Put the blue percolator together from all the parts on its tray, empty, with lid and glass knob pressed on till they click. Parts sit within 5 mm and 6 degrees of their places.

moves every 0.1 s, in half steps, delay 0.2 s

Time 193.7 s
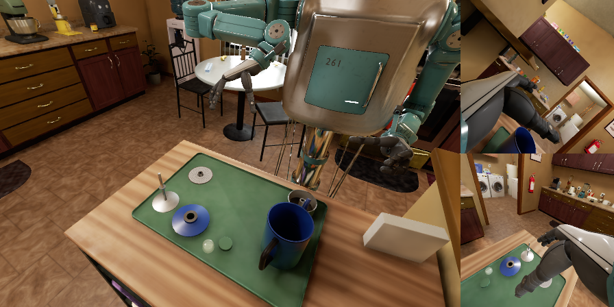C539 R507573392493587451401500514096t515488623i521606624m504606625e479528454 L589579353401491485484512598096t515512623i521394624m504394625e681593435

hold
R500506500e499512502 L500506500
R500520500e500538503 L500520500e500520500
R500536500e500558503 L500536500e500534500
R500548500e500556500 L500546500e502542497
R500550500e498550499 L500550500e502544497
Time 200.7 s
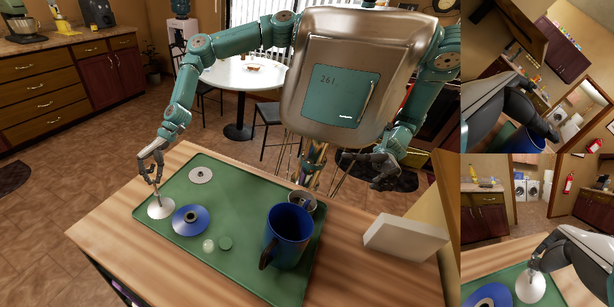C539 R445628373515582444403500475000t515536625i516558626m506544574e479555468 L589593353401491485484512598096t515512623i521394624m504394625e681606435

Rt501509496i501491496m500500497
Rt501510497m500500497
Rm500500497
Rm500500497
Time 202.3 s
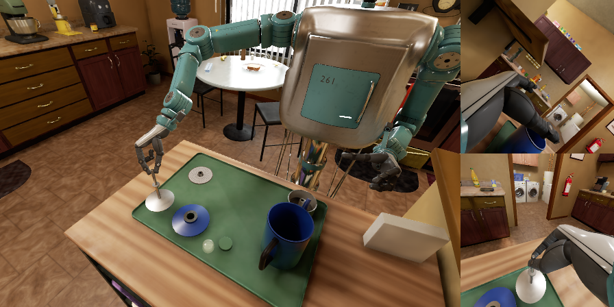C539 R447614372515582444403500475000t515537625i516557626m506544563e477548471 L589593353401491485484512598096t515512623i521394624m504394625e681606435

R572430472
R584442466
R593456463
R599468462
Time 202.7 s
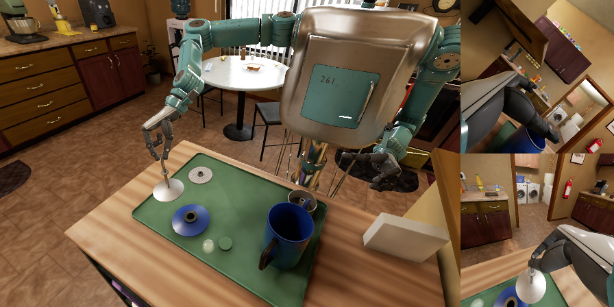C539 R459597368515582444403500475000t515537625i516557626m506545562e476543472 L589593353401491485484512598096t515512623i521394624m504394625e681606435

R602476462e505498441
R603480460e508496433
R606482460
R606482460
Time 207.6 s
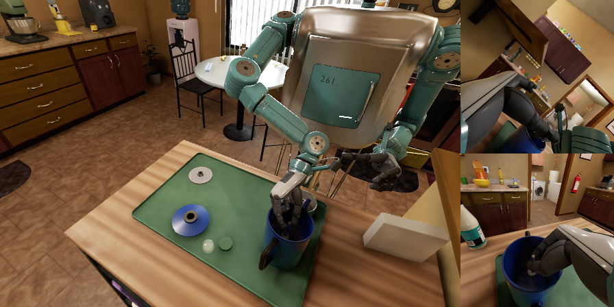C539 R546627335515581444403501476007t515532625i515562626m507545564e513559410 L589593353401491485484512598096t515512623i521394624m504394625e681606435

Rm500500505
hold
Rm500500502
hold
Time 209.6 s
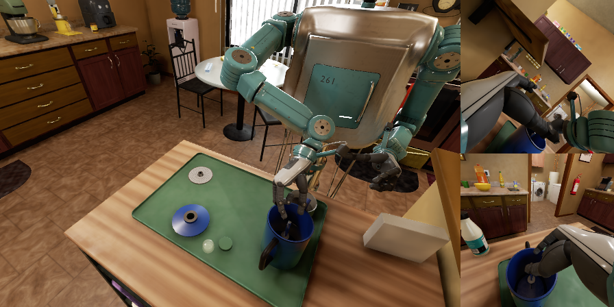C539 R545615335515581444403501476025t515521626i516576628m506544588e510552410 L589593353401491485484512598096t515512623i521394624m504394625e681606435

Rm502523501
Rm502511499
hold
Rt500499500
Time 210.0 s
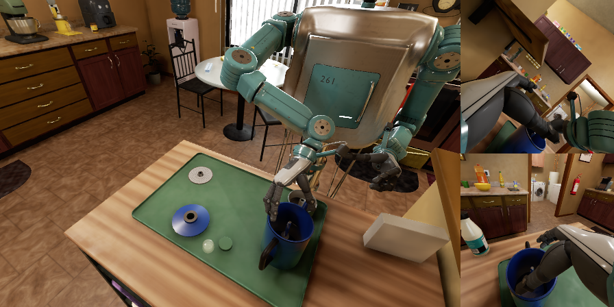C539 R545615335515581444403501476095t515491624i523604625m505598626e510552410 L589593353401491485484512598096t515512623i521394624m504394625e681606435

Rt500504501i500497501m500499500
R505494514503494502500t500512501i500488501m500492500
R511484531507488508500t500516501i500484501m500488500
R520484553513482512500t500513500i500486500m500488500
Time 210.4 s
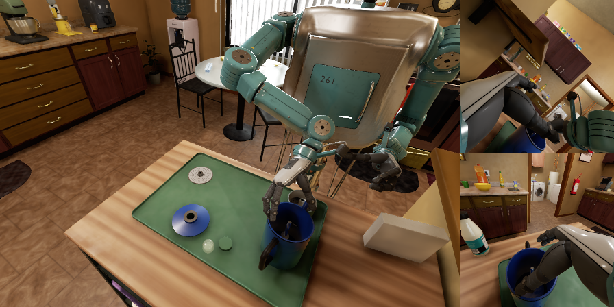C539 R546615335515581444403501476096t515489623i524605624m507606625e510552410 L589593353401491485484512598096t515512623i521394624m504394625e681606435

R528490569518478513500t500512500i500488500m500488500
R532498580519476514500t500513500i500487500m500488500
R533502583518476516500t500513500i500487500m500488500
R534510581519474514500t500511500i500488500m500488500
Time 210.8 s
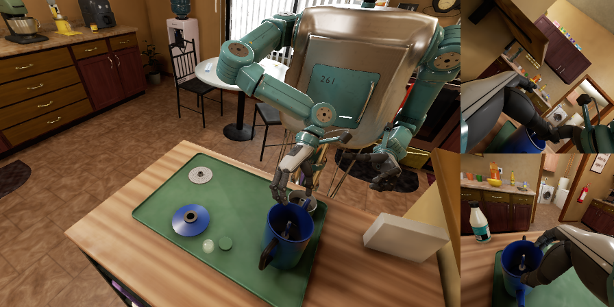C539 R550612348515588454408496462064t515508624i524584625m507589625e507548411 L589593353401491485484512598096t515512623i521394624m504394625e681606435

R539518577519474514500t500510500i500489500m500488500
R540532570519474514500t500509500i500496500m500488500
R543546560521476516500t500507500i500496500m500490500
R540562543521476516500t500503500i500497500m500495500
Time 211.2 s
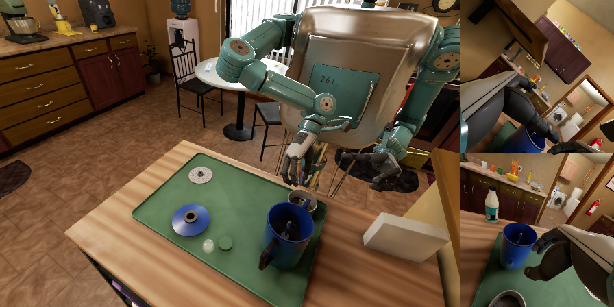C539 R558615365512594468417492444035t515522624i524569625m507574625e507546411 L589593353401491485484512598096t515512623i521394624m504394625e681606435

R538574529518474516500t500499500i500501500m500499500
R536580515519474514500t501504499i500498500m500498499
R533584503519476514500t500502500m500499500
R528578496516478512500t500503500i500498500m500498500
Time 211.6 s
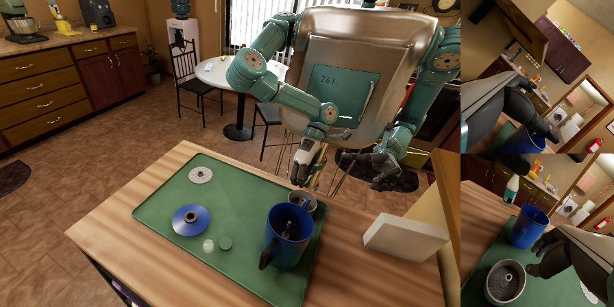C539 R566629375505599484430492429027t515526624i524568625m507567625e515552407 L589593353401491485484512598096t515512623i521394624m504394625e681606435

R522566494514480511500t500499500m500500501
R514542495510486507500t500499500
R505518496t500499500
hold
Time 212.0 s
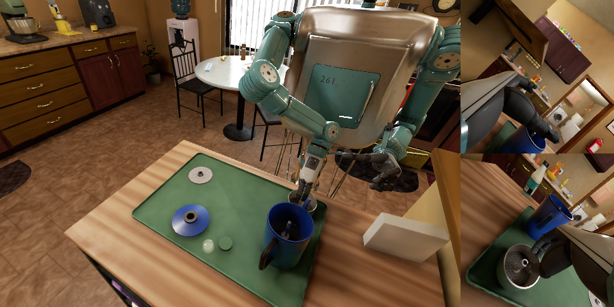C539 R571645374497600496442495418022t515528624i524566625m506566626e525559404 L589593353401491485484512598096t515512623i521394624m504394625e681606435

hold
R497514500
R494528501e496528512
R494534501e495536516
R496528499e496532515
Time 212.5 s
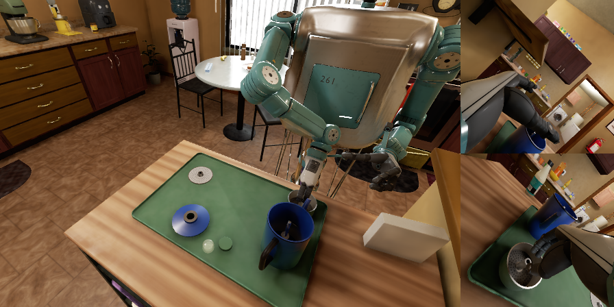C539 R571647374497600496444495418023t515528624i524566625m507566626e526560404 L589593353401491485484512598096t515512623i521394624m504394625e681606435

R498516499
hold
hold
hold
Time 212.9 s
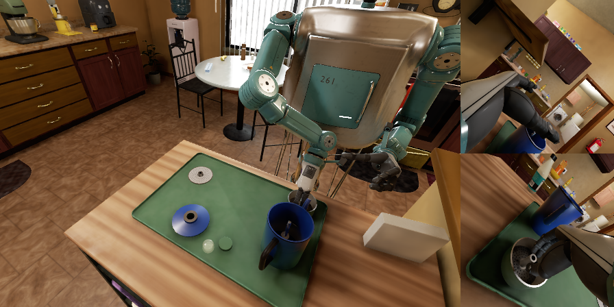C539 R570652374497600496443495418023t515528624i524566625m507566626e526566407 L589593353401492485484512598096t515512623i521394624m504394625e681606435

Rt500502500i500498500m500496499
Rt500504500i500496500m500494499
Rt500504500i500496500
Rt500504500i500496500m500495500
Rt500504500i500496500m500496500
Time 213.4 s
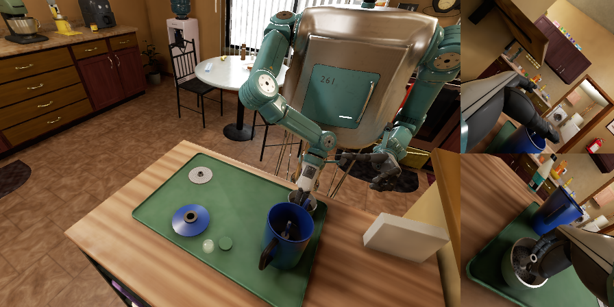C539 R570653374497600496443495418021t515529624i524565625m507564625e526566407 L589593353401491485484512598096t515512623i521394624m504394625e681606435

Rt500504500i500495500m500496500
Rt500499500i500501500m500495500
Ri500501500
hold
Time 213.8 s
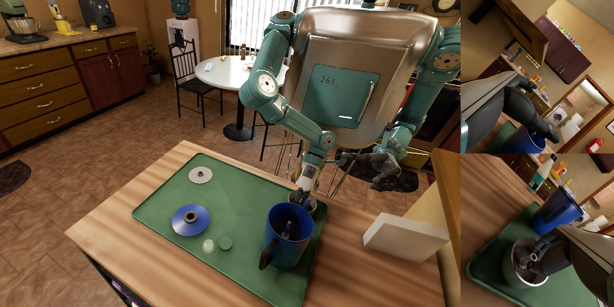C539 R570652374497600496443495418011t515532625i524560626m507557625e526566407 L589593353401491485484512598096t515512623i521394624m504394625e681606435

Rt500507498i500496499m500500499
Rt500509498i499495499m500500499
Rt500507499
Rm500498499
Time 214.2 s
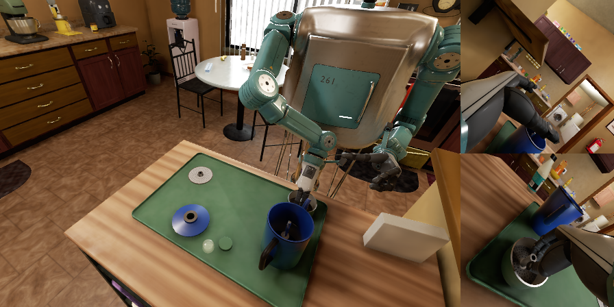C539 R570652374497600496443495418011t515531624i524561626m507555625e526566407 L589593353401491485484512598096t515512623i521394624m504394625e681606435

Rt501506499m499497499
Rt501507498
Ri500495499
R496488502
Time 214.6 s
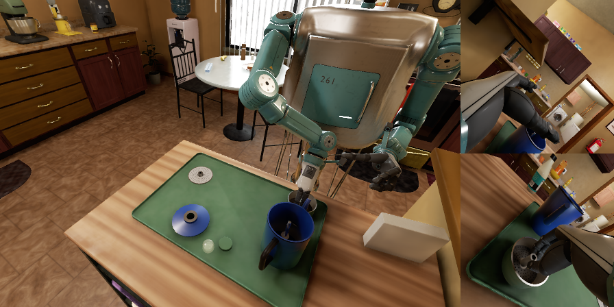C539 R570652374497600496443495418010t515533625i524560626m506555625e526566407 L589593353401491485484512598096t515512623i521394624m504394625e681606435

R492466504500498500500i499495498
R485440506500496500500t502507498i498494498m500497499
R478418509500494500500t502507498
R474404508500494500500t502508498i499493498
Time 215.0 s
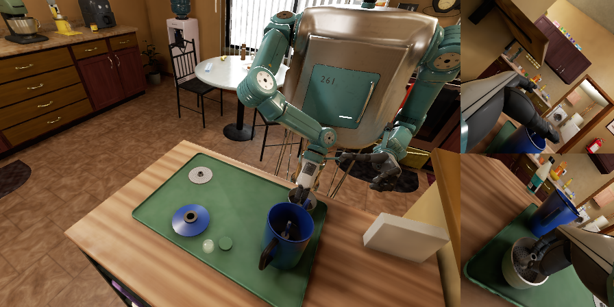C539 R569648375497600496444495417008t514534624i524560626m506554625e524564406 L589593353401491485484512598096t515512623i521394624m504394625e681606435

R472400504500494500500t502509498
R470400497500494500500
R469402491502492501500
R467406480502492501500i498492497
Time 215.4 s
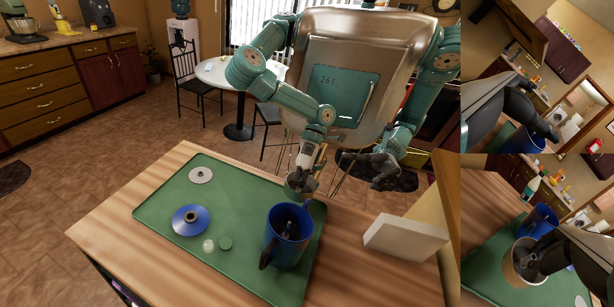C539 R564628376498600495448495415007t514535624i525560626m506553625e515550407 L589593353401491485484512598096t515512623i521394624m504394625e681606435

R464412465500492500500
R461428445500494500500
R463450427500494500500
R466476412500494500500
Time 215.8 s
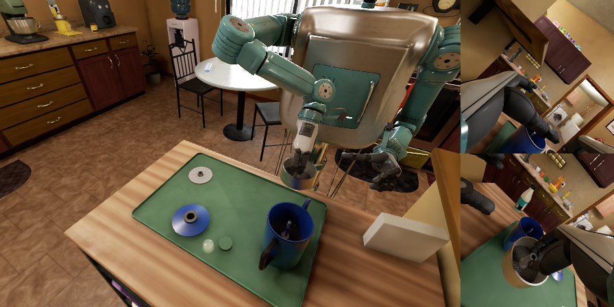C539 R556608370498600495453495412007t514535624i524559626m506553625e505534411 L589593353401491485484512598096t515512623i521394624m504394625e681606435

R468498403500492500500
R472514401500492500500
R475522401500492500500
R478526413497494500500
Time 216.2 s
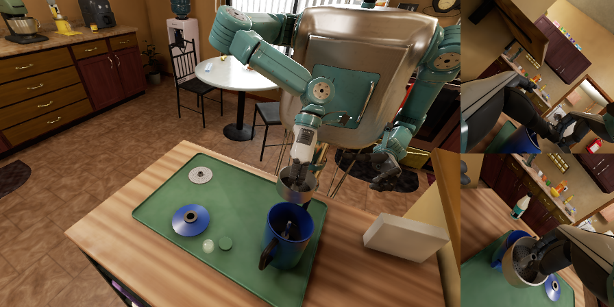C539 R549604352498600496458496410007t514535624i524559626m506553625e503529413 L589593353401491485484512598096t515512623i521394624m504394625e681606435

R484530435497496500500t504509497
R490528460499496502500
hold
R498504496
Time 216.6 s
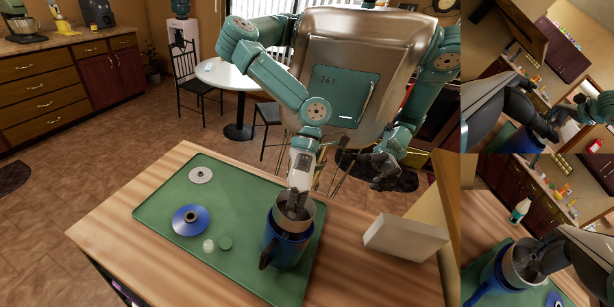C539 R545610335498600496461495408007t514535624i524560626m506553624e508533409 L589593353401492485484512598096t515512623i521394624m504394625e681606435

R502500501498500499500
hold
R500502500
R500512503498500499500
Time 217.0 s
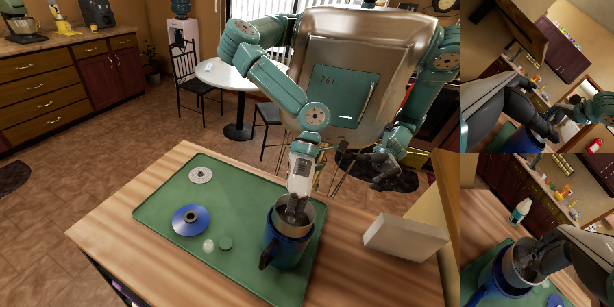C539 R545611334498600495462495408007t515535624i524560626m506553624e509535409 L589593353401491485484512598096t515512623i521394624m504394625e681606435

R499520504498500496500
R499520504498500496500
R499514502
R500512500
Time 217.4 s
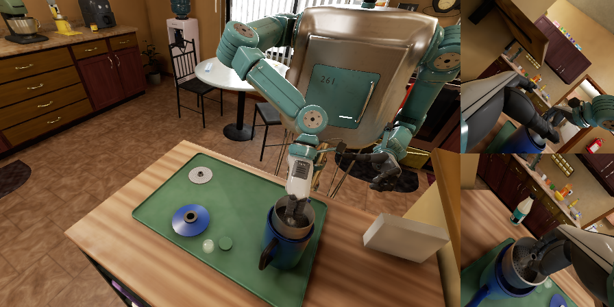C539 R545614335500600494462495408007t515535624i524560626m506553624e508536409 L589593353401491485484512598096t515512623i521394624m504394625e681606435

R501510498
hold
R500502500
hold
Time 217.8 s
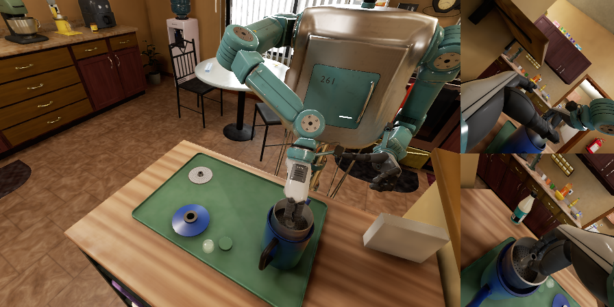C539 R545616335500600494462494408007t515535624i524560626m506553624e508538409 L589593353401491485484512598096t515512623i521394624m504394625e681606435

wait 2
R500510500
R500524500
R500534500
R500536500i498491497m501500500
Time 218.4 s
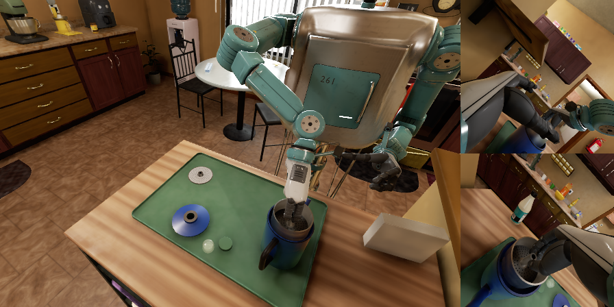C539 R545617335500600494462494408007t515535624i524560626m506553624e509539409 L589593353401491485484512598096t515512623i521394624m504394625e681606435

R500538503
R500536503
R500534503
R502528501
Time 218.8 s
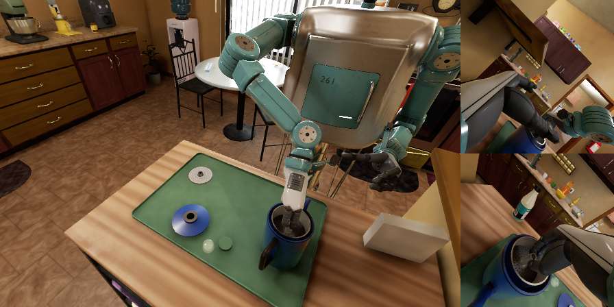C539 R545624335500600494462495408007t515535624i524560626m507553625e510544408 L589593353401491485484512598096t515512623i521394624m504394625e681606435

R502520501
R500512500
R499506502
hold
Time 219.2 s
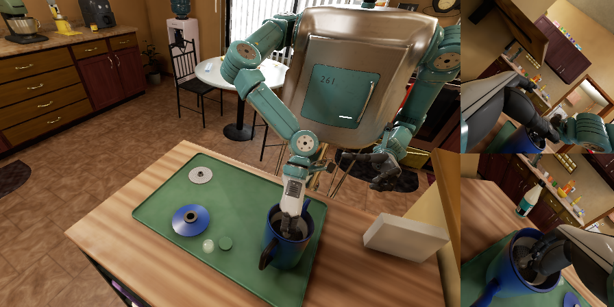C539 R545630335500600494462495408007t515535624i524560626m507553625e511548408 L589593353401491485484512598096t515512623i521394624m504394625e681606435

R500502500
hold
R500502500
Rt501504499i499496499
Rt500499500i500499500
Ri500501500m500501500
Rt500499500i500502500m500502500
Rt500498500i500502500m500503500
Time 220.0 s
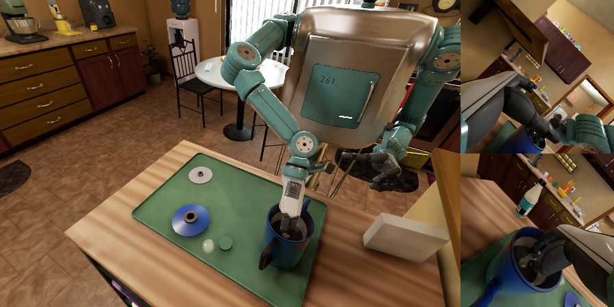C539 R545631335500600494462494408009t515533624i525561626m507553624e511548408 L589593353401491485484512598096t515512623i521394624m504394625e681606435

Rt500497500i500503500m500504500
hold
Rt501500500i499500500m500506501
Rt500501500
hold
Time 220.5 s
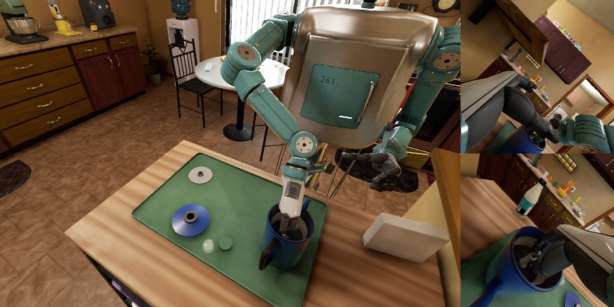C539 R545631335500600494462495408015t515531624i525564626m507557624e511548408 L589593353401491485484512598096t515512623i521394624m504394625e681606435

Rm500502500
hold
hold
R500474500t500495500i500505499m500505500
R499444502500502500500t500494500m500506500
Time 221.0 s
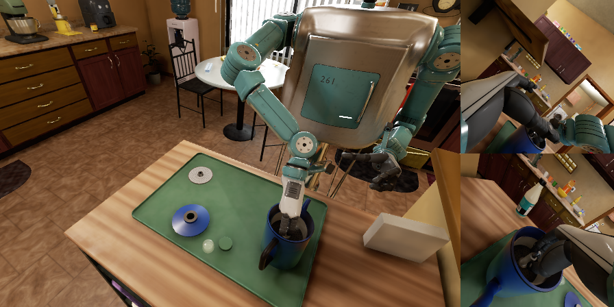C539 R545631335500600494462494408016t515531624i524563626m507563625e511548408 L589593353401491485484512598096t515512623i521394624m504394625e681606435

R489424512500510500500i500505500
R477422527500520500500
R457450550503528500500
R440486570503532500500
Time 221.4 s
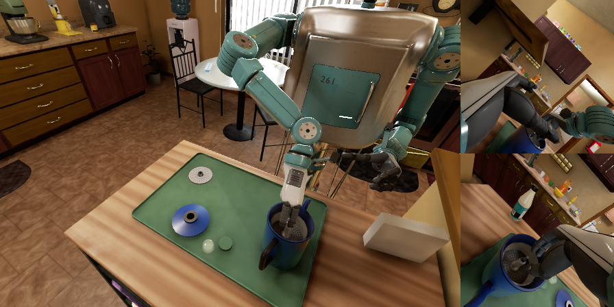C539 R544622336500600494459494409027t515526624i524568625m507568625e508542409 L589593353401491485484512598096t515512623i521394624m504394625e681606435

R430516580503532500500
R430528580501532498500
R434534578501534498500
R435536576502534501500
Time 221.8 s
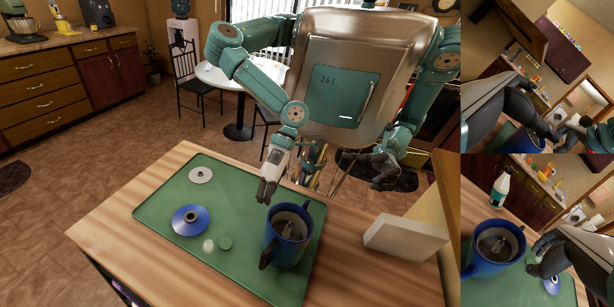C539 R531617351499600495438495421028t515526624i524569626m507569625e499538417 L589593353401491485485512598096t515512623i521394624m504394625e681606435

R435536576503532500500
R434536578503532500500e467510547
R432536576503534500500
R434536578503534500500
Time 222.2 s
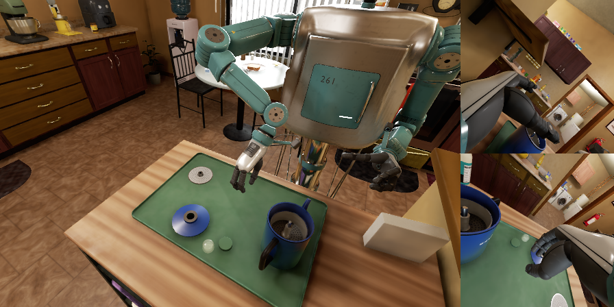C539 R517625368499600496421497439028t515526624i524569626m507569625e490542427 L589593353401491485484512598096t515512623i521394624m504394625e681606435

R434536578503532500500
R434536578502532501500
R432536576502532501500
R435536576501532498500
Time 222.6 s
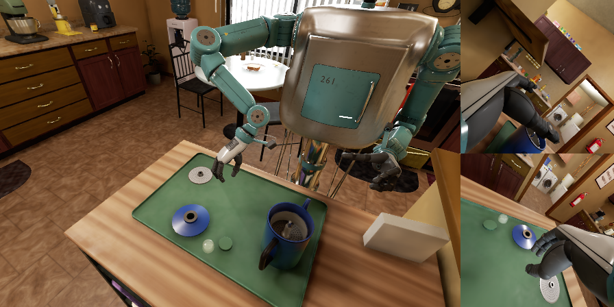C539 R503632384498600497409498459028t515526624i524569626m507569625e484545438 L589593353401491485484512598096t515512623i521394624m504394625e681606435

R435538576501534498500
R435540576503534500500
R434544573502532501500
R441550568500532500500
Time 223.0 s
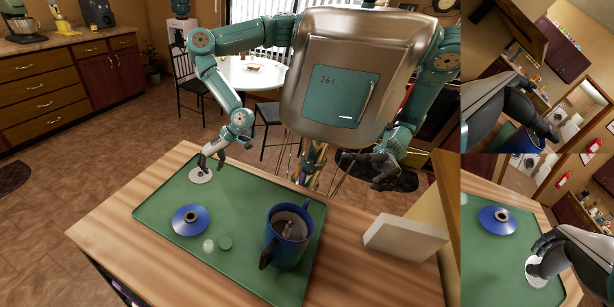C539 R489640401499600499402498483028t515526624i524569626m507569625e480548451 L589593353401491485484512598096t515512623i521394624m504394625e681606435

R456554552501528498500
R470552533501522498500e506520492
R486534515502512501500e505514486
hold
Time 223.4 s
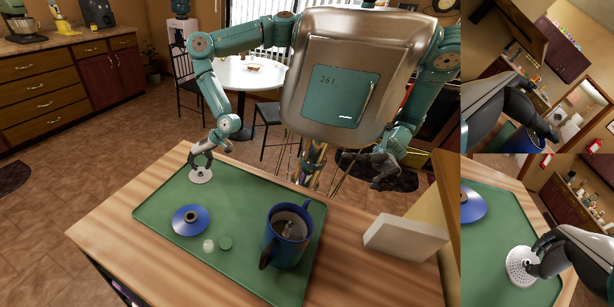C539 R479649413499600500400499502028t515526624i524569626m507569625e479552458 L589593353401492485484512598096t515512623i521394624m504394625e681606435

hold
hold
hold
R498514499
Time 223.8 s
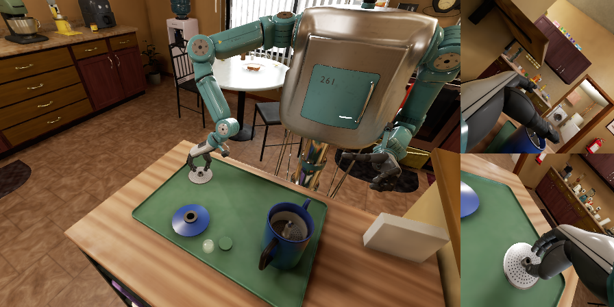C539 R477654415499600500400499507028t515526624i524569626m507569625e479554457 L589593353401491485484512598096t515512623i521394624m504394625e681607435

R498528499
R498530499
R500524500
R500514500
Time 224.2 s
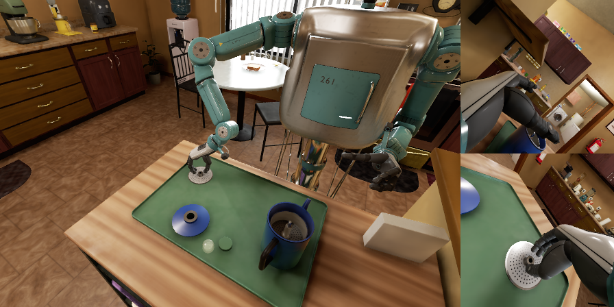C539 R477656414498600500400498507028t515526624i524569626m507569625e480556456 L589593353401491485484512598096t515512623i521394624m504394625e681607435

hold
hold
Rt501499500
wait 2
R500500500t501499501
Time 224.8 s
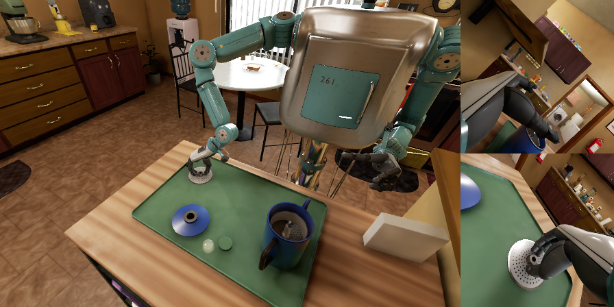C539 R476659414499600500400499507029t515525624i524569626m507569625e481557455 L589593353401491485484512598096t515512623i521394624m504394625e681607435

hold
Rt501499501
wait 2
Rt501506500i500494500m500495500
Rt500506500
Rt500507500i500494500m500495500
Rt500507500i500494500m500495500
Rt500506500i500494500m500495500
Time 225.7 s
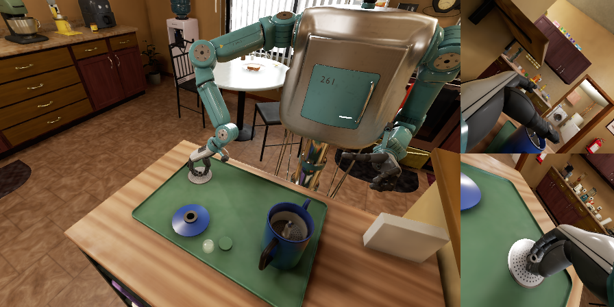C539 R477659414499600500400499507020t515530625i524564626m507564625e481557455 L589593353401491485484512598096t515512623i521394624m504394625e681607435

Rt500502499i500498499m500499500
Rt501506498i499497499m499498499
Rt501509497i499496498m499497498
hold
Rt501509497i499495498m500496498
Rm500496499
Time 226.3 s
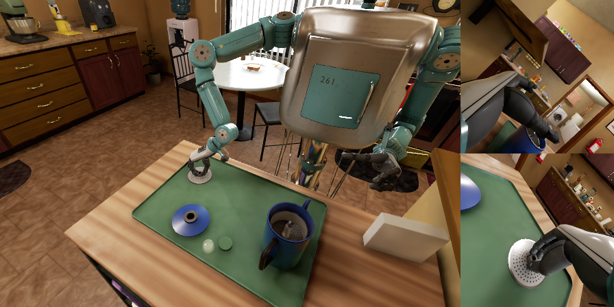C539 R476659414499600500400499507014t515532625i524561626m506562625e481557455 L589593353401491485484512598096t515512623i521394624m504394625e681607435

hold
hold
R505476494500496500500
R512452487500490500500
R528438466500484500500
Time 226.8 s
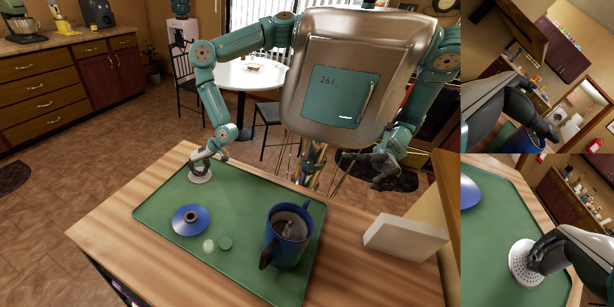C539 R476659414499600500400499507014t515533624i524561625m506561625e481557455 L589593353401491485484512598096t515512623i521394624m504394625e681607435

R547438448500478500500
R558440433500474500500
R562446429500472500500
R563452427500472500500e513478447
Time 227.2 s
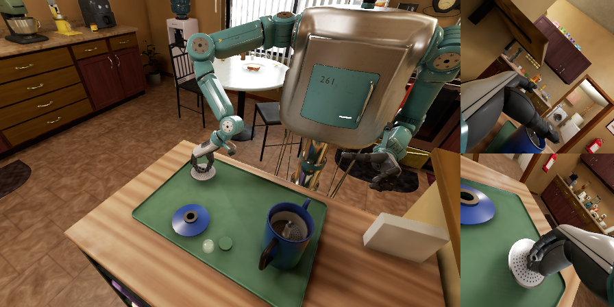C539 R482648408499600500400499496014t515533624i524561625m506561625e479552454 L589593353401491485484512598096t515512623i521394624m504394625e681607435

R563454427500472500500
R564456426500472500500
R566456427500474500500
R566456427500474500500
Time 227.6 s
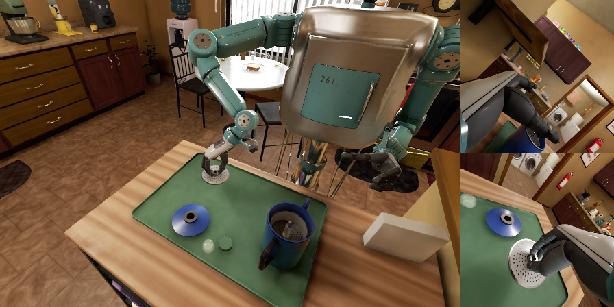C539 R495637393498600500403498476014t515533624i524561625m506561625e482548444 L589593353401491485484512598096t515512623i521394624m504394625e681606435

R564456426501472498500t500509498
R564456426500472497500
R564456428498474499500
R566454427498474499500
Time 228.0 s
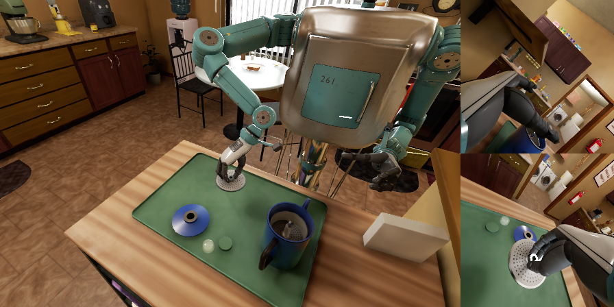C539 R509628377499600500410499457014t515533624i524561625m506561625e487544432 L589593353401491485484512598096t515512623i521394624m504394625e681606435

R564454426500472500500
R564456426500472500500
R566458427500474500500
R564460426498474499500
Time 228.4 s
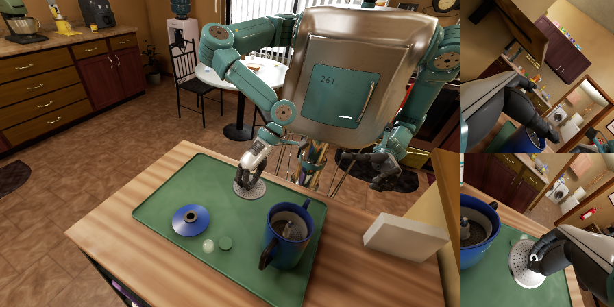C539 R521620363499600499418499442014t515533625i524561625m506562626e494540422 L589593353401491485484512598096t515512623i521394624m504394625e681606435

R565466424498472499500
R567486425498472499500
R563510430499474502500
R542538451499478502500
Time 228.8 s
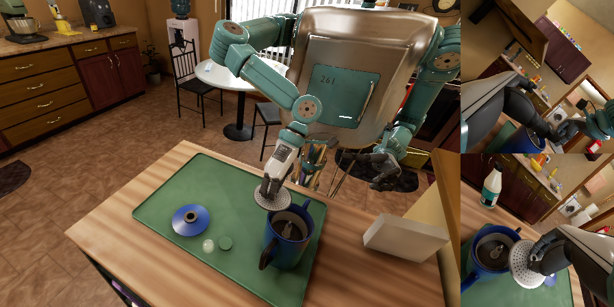C539 R535611348500600499431499427014t515533625i524561625m506562626e504536412 L589593353401491485484512598096t515512623i521394624m504394625e681606435

R520552477498482499500
R504538495498490499500
hold
R500502500
